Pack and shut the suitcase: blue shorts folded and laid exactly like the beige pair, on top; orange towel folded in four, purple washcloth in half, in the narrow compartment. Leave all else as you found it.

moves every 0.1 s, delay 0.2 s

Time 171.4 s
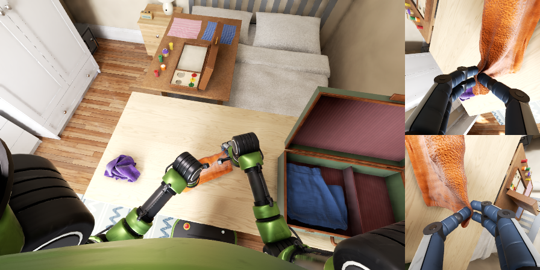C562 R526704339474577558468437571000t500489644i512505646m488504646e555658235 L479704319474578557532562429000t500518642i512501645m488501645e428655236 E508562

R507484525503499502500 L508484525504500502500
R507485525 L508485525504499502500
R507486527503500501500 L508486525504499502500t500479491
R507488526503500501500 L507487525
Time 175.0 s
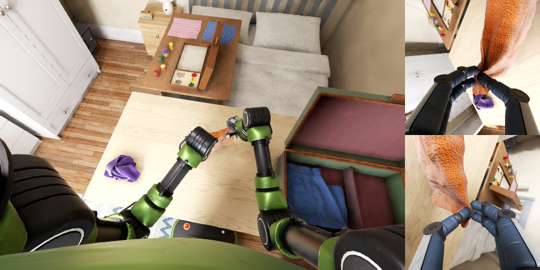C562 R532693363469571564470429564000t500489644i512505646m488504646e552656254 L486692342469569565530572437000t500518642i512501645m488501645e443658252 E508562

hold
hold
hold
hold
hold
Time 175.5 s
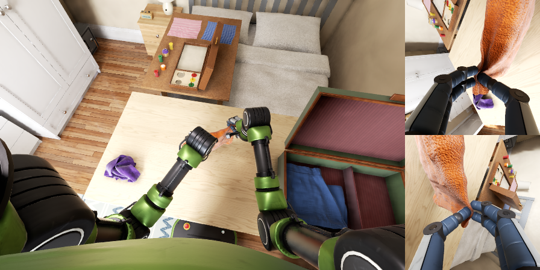C562 R532692363469571564470429564000t500489644i512505646m488504646e552656254 L486692342469569565530572437000t500518642i512501645m488501645e443658252 E508562

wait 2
R500499496 L500499496
R501499493 L501499493
R501499489500501500500 L501499489500501500500
R502499485 L502500486
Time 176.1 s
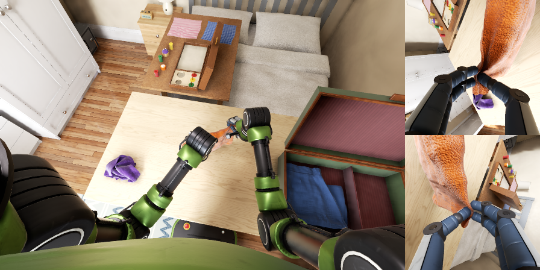C563 R532692363469571564470429564000t500489644i512505646m488504646e552656254 L486692342469569565530572437000t500518642i512501645m488501645e443658252 E508562

R502500481500502500500 L502500481501502500500
R503500477 L502500478501502500500
R504500473501502500500 L502500473501502500500
R505500470501502500500 L503500471501502500500
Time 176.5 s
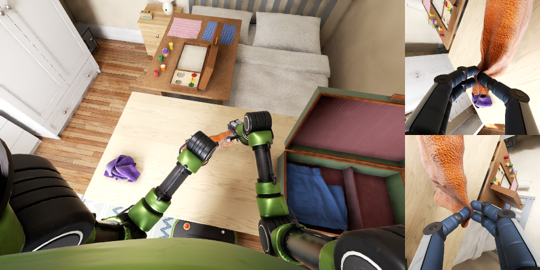C563 R533692358470571564471429565000t500489644i512505646m488504646e553657250 L486692337470569566529572437000t500518642i512501645m488501645e441658250 E508562

R505501468500503500500 L504501468501503501500
R505501467 L505501468501503501500
R505501467500502500500 L505502468501503501500
R506501467500502500500 L505502468500503500500
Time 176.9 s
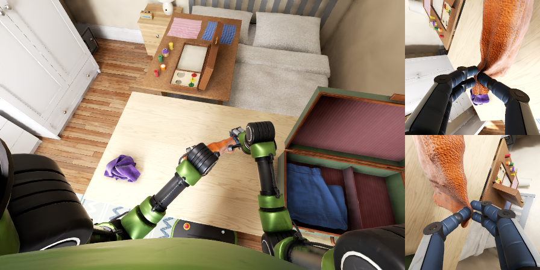C562 R535693348472571565472429565000t500489644i512505646m488504646e554658240 L487692328472568567527573437000t500518642i512501645m488501645e436657246 E508562

R506501468500503500500 L505502468500503500500
R506501468500503500500 L505502468500503500500
R506501469 L505501468499503499500
R506501469499502500500 L505501468497502499500
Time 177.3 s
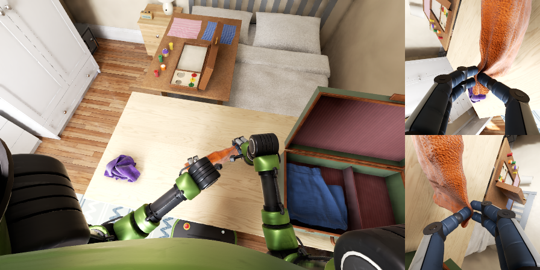C562 R536693338474571566474429566000t500489644i512505646m488504646e555657230 L489693318474568569524573437000t500517642i512501645m488501645e429656244 E508562

R506501470498502499500 L506501468495502498500
R506501470497502499500 L507502468495502499500
R506501469497502499500 L507502469495503499500
R507501469497502499500 L507503469496503499500
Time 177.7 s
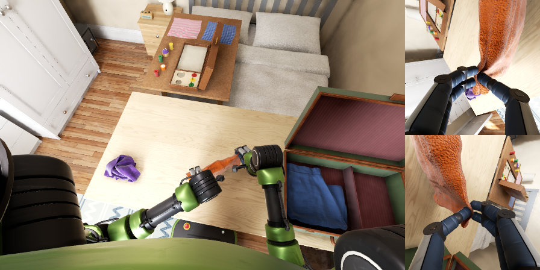C562 R539694328476572565476430567000t500489644i512505646m488504646e556656220 L491693307476570567523571434000t500518642i512501645m488501645e424655244 E508562

R507501468498502499500 L507503470496502498500
R507501468498502499500 L506503471496502498500
R507502468497502499500 L506503474495502498500
R508502469497502499500 L505504477495502498500
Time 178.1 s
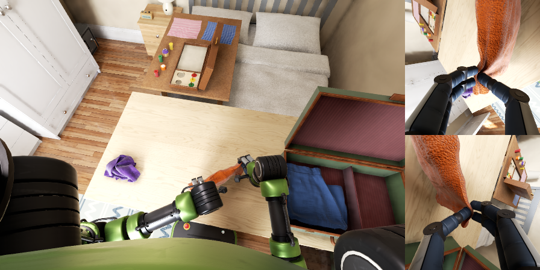C562 R541694317478574564476433570000t500489644i512505646m488504646e556654210 L493695297479574564522567430000t500518642i512501645m488501645e421654246 E508562

R508503469496503499500 L505506482494503498500
R507504470496503499500 L503507486493502498500
R506505475496503499500 L502510492490502497500
R505506480496502499500 L501512495488501496500
